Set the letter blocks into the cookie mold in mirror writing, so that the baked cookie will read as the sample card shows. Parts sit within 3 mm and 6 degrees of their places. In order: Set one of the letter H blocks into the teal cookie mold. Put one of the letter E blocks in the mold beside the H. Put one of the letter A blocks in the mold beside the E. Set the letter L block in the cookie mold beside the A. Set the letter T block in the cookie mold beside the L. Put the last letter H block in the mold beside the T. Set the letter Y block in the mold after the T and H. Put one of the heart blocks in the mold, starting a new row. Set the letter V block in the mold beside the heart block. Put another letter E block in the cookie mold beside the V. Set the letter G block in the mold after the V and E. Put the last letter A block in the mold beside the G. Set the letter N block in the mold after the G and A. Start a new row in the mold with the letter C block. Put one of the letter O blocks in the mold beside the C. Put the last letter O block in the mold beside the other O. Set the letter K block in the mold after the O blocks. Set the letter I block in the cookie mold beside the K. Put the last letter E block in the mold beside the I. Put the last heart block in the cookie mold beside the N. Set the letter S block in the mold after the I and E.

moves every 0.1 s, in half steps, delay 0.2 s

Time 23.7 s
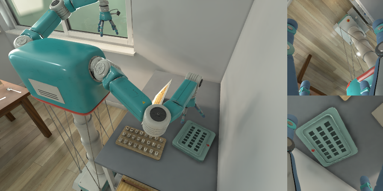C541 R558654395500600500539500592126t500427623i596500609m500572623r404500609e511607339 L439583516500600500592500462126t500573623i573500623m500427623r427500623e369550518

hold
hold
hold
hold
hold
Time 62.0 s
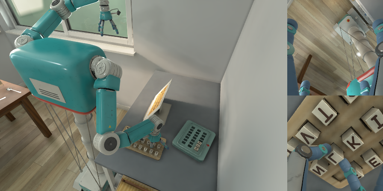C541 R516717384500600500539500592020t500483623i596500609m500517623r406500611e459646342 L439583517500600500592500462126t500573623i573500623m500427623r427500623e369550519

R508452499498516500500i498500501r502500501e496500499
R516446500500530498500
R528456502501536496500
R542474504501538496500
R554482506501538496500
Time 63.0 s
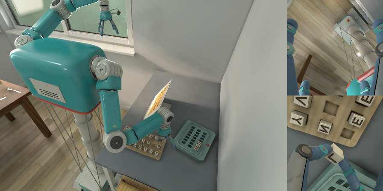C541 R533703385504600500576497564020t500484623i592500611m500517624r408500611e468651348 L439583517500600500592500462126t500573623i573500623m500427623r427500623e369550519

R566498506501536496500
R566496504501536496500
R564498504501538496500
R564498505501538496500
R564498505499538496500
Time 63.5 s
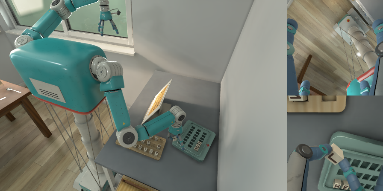C541 R550703387507600499594494534020t500484623i592500611m500517624r408500611e481656358 L439583517500600500592500462126t500573623i573500623m500427623r427500623e369550519

R566498506499538496500
R566498506501538494500
R566496506501538494500
R564496504501538496500
R564496504501536496500
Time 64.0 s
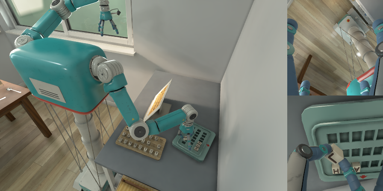C541 R568703388509600497600491499020t500484623i592500611m500517624r408500611e494656368 L439583517500600500592500462126t500573623i573500623m500427623r427500623e369550519

R564498505499536496500
R564498505499538496500
R558500505501538496500
R550502503501538494500
R534510501501538494500
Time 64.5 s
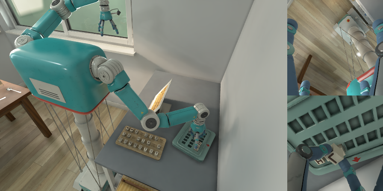C541 R586703390510599494593488465020t500484623i592500611m500517624r408500611e509652380 L439583517500600500592500462126t500573623i573500623m500427623r427500623e369550519

R520518501501534496500
R510528499500522498500
R504528499
R498518498
hold
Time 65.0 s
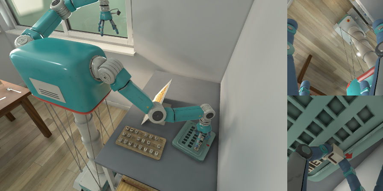C541 R594709391511599491577486438020t500484623i592500611m500517624r408500611e517647388 L439583517500600500592500462126t500573623i573500623m500427623r427500623e369550519

hold
hold
R498506498
R497514495
R496512497502500502500
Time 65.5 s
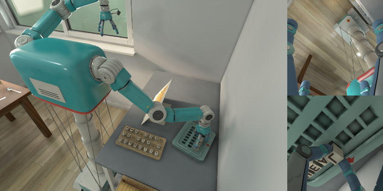C541 R594710390511599491577486438020t500484623i592500611m500517624r408500611e516647389 L439583517500600500592500462126t500573623i573500623m500427623r427500623e369550519

R498504502503500505500
R504502499510500512500
R507506493515500518500
R505504495512500514500
hold
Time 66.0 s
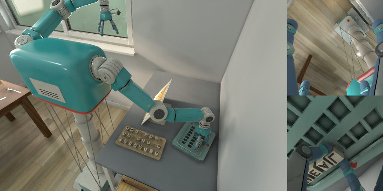C541 R594713390506600495578492438020t500484623i592500611m500517624r408500611e519644390 L439583517500600500592500462126t500573623i573500623m500427623r427500623e369550519

hold
hold
R498498498
hold
Rt500501500m500498499
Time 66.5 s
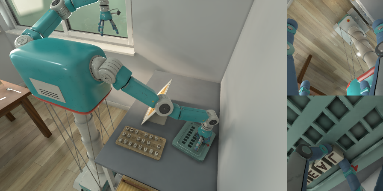C541 R594714390500600500578500438019t500484623i592500611m500517624r408500611e525638392 L439583517500600500592500462126t500573623i573500623m500427623r427500623e369550519

Rt500501500m500499500
Rt500499500m500501500
Rt500497500m500503500
Rt500496500m500504500
Rm500504500
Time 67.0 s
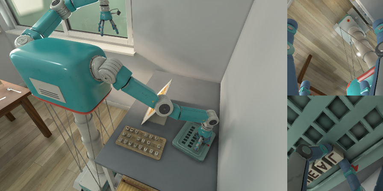C541 R594714390500600500578500438021t500483624i592500611m500517624r408500611e525638391 L439583517500600500592500462126t500573623i573500623m500427623r427500623e369550519

Ri502500499r498500499
Rt500499499i503500498m500501499r497500498
Ri503500498r497500498
hold
R500490500
R500474500
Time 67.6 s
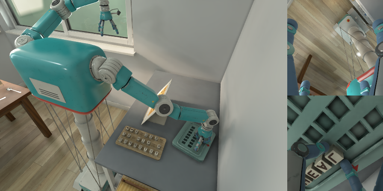C541 R594714390500600500578500438029t500479623i596500609m500521623r404500609e525638391 L439583517500600500592500462126t500573623i573500623m500427623r427500623e369550519

R496462499
R492460501
R485456508502500502500
R476442513503496507500
R467430519504492511500
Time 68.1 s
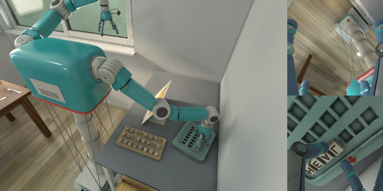C541 R593707390500600500578500438029t500479623i596500609m500521623r404500609e522641389 L439583517500600500592500462126t500573623i573500623m500427623r427500623e369550519

R458418526508492515500
R451420531510492518500
R451428529508490515500
R455434528508490513500e498490459
R451434533508492513500e505462414
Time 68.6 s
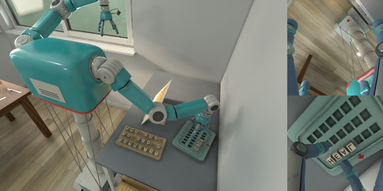C541 R583688397489599505582512444029t500479623i596500609m500521623r404500609e517646386 L439583517500600500592500462126t500573623i573500623m500427623r427500623e369550519

R440432536510492516500e508446404
R431434540511490518500e510444423
R429436544509490520500e508450445
R426440548509490520500e508458459
R426444550511490520500e507460467
